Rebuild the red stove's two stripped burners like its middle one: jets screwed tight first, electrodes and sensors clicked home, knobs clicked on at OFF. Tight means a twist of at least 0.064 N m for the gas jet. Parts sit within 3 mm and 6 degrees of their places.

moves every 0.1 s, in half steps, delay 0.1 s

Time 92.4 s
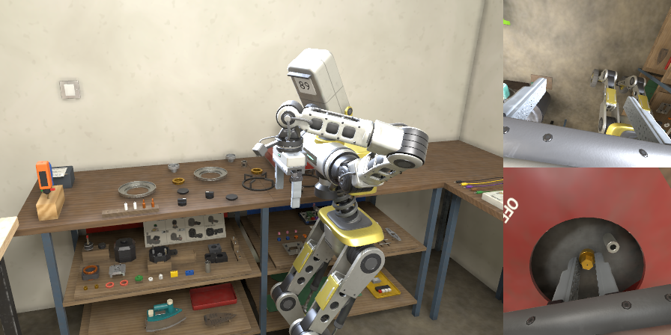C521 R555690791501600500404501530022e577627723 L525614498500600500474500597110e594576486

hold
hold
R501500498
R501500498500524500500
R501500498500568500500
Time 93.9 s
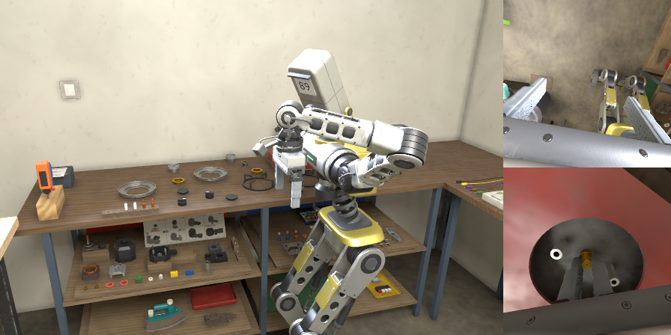C521 R555690791500600499562500578014e577628723 L525614498500600500474500597110e594577486

R500500500500608500500
R500500500500608500500e501506498
R500500500500608500500
R500500500500608500500
R502500501501608498500
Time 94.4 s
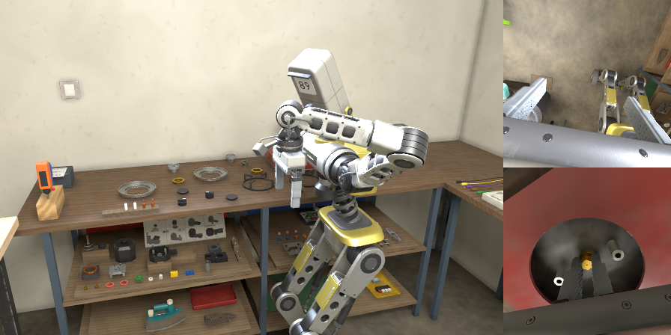C521 R555690791499600500599501490014e577628723 L525614498500600500474500597110e594576486

R502500501500608500500
R502500501500608500500e500506500
R502500501500608500500
R502500501500608500500
R502500501500606500500
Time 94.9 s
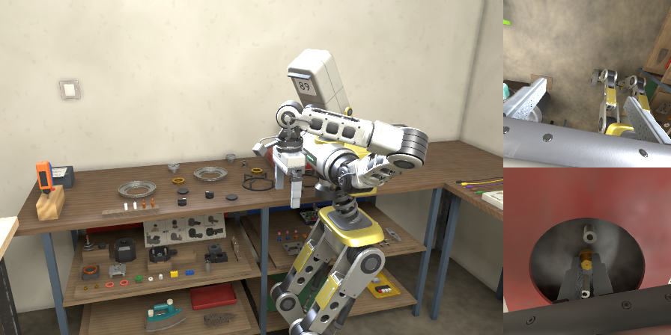C521 R554690791499600500544500410014e578629723 L525614498500600500474500597110e594577486

R502500501498606499500
R503500499498608499500e498506499
R503500499501608498500
R503500499501608498500
R503500499500584500500
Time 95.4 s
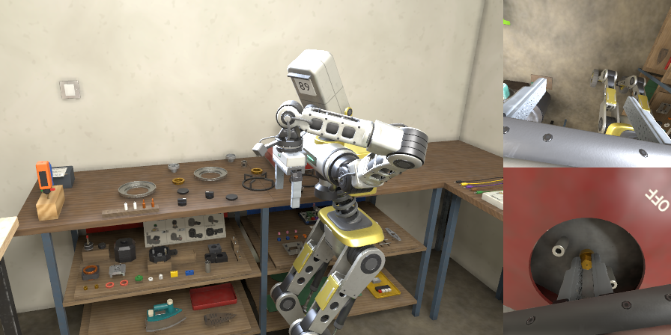C521 R554690791500600501448500414014e578629723 L525614498500600500474500597110e594577486

R503500499500542500500
hold
R501500498498500499500
hold
hold
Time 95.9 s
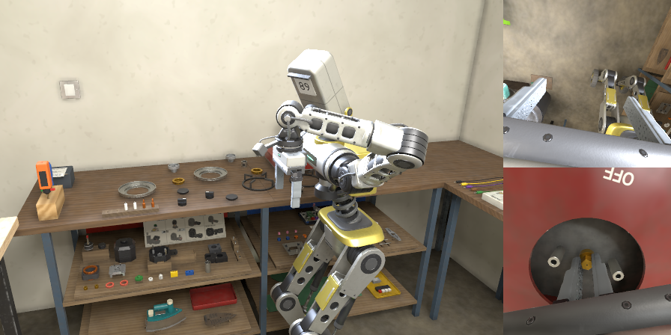C521 R554690791500600500426500433014e577629723 L525614498500600500474500597110e594577486

R503500499500498500508
hold
hold
hold
R497500501500478500500
